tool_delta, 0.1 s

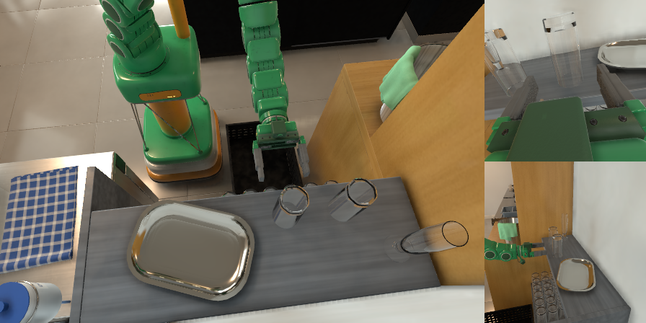R 92 611 244, 11 1 -99, -99 0 -11, 94. Camera 670, -1 91 41, 100 1 0

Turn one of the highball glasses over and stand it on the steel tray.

R499502500500500500500
